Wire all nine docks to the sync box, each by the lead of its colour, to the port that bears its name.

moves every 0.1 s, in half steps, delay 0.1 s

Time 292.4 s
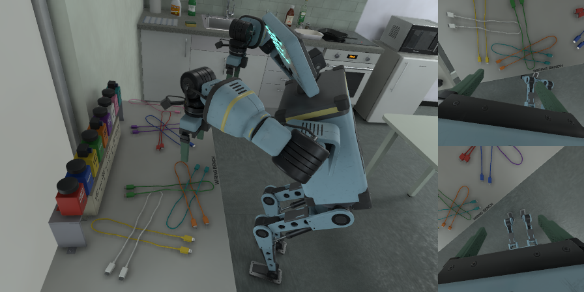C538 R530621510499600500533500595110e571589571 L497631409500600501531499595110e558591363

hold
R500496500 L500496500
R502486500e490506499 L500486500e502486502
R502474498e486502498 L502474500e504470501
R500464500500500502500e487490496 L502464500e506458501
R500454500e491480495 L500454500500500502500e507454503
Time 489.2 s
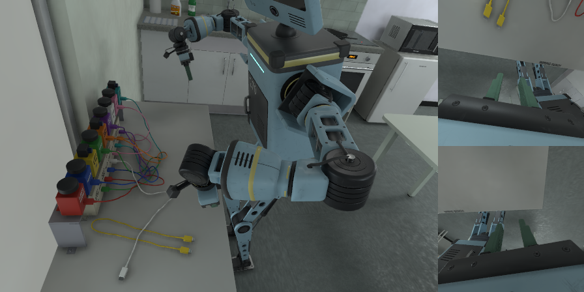C538 R483650574536591478490527596034e527587627 L517653380528590533479472594034e575587343

B501495500
B502487500
B503479500
B503474500
B503472500
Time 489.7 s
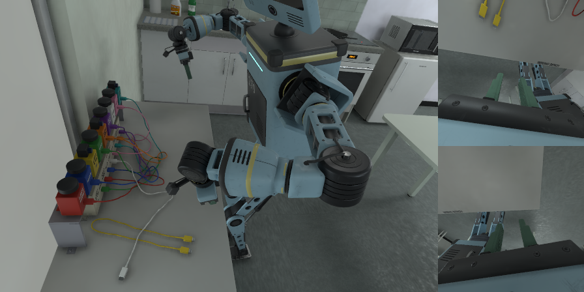C538 R482650579536591478490527596034e526587632 L516653385528590533479472594034e574587348

B503473501
B503478501
B502486500
hold
hold
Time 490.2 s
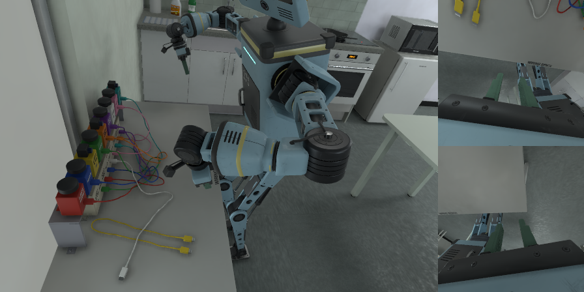C538 R478650592536591478490527596034e522587645 L512653398528590533479473594034e570587361

hold
hold
hold
hold
hold
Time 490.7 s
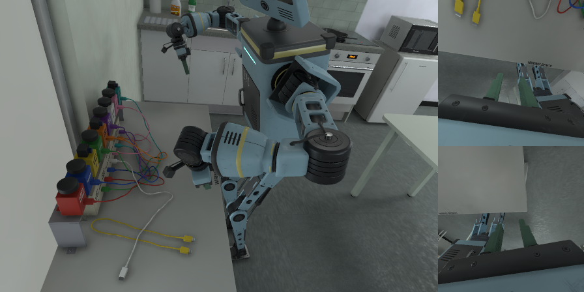C538 R478650591536591478490527596034e522587644 L512653397528590533479472594034e570587360

hold
hold
hold
L482510486495488507500
L464524471492476511500
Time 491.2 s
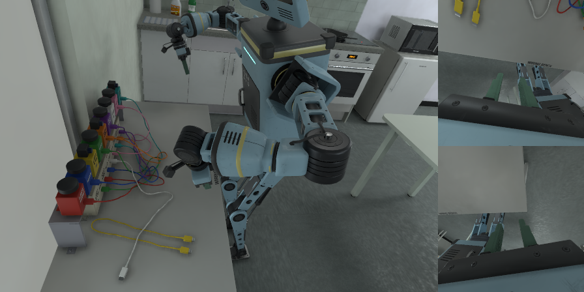C538 R478650591536591478490527596034e522587644 L512653397528590533479472594034e570587360

L449534457486464516500
L438540446483456521500
L433542441479454521500
L433542441477456520500
L433542439475456520500
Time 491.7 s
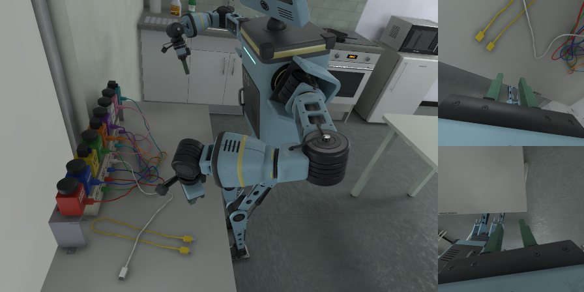C538 R478650591536591478490527596034e522587644 L498662386503597525452480585034e570588360

L432538437474454518500
L434530437474454516500
L436520436471456512500
L438506436469456510500
L440500436469456508500
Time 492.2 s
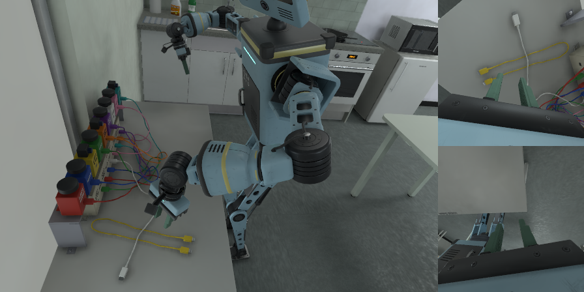C538 R478650591536591478490527596034e522587644 L481671370484599500425488565034e560588362

L442506435469456506500
L445518437468458503500
L452542446472464500500
L459562455478472499500
L469562468484480500500
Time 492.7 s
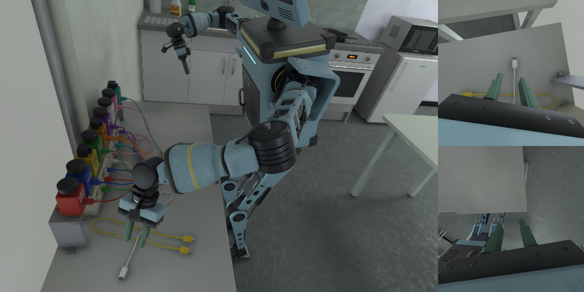C538 R478650591536591478490527596034e522586644 L464676352487592463405498530034e540590368

L479548479488486500500
L486532486492492499500
L491520491496496499500
L495510497498498500500
hold
